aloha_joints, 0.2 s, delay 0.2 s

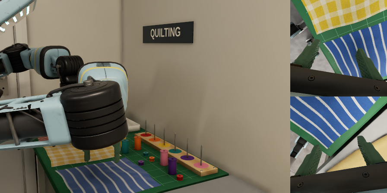R joints 139 54 -94 120 101 -92 19, 451 -239 114, 0 0 -100, 72 -69 0, 71. L joints 145 16 -98 98 -72 85 -54, 478 16 136, 0 0 -100, 71 -70 0, 72. Torso joints 279. Base. Camera 70 -943 418, 59 79 -17, 80 -60 0
[2.528, 0.272, -1.713, 1.704, -1.249, 1.486, -0.951, 0.65, 2.430, 0.950, -1.648, 2.095, 1.756, -1.610, 0.335, 0.65, 0.279, 0.000, 0.000, 0.000]

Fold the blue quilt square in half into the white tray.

[2.475, 0.156, -1.762, 1.565, -1.281, 1.431, -0.721, 0.55, 2.362, 0.907, -1.651, 2.024, 1.698, -1.582, 0.042, 0.55, 0.279, 0.000, 0.000, 0.000]
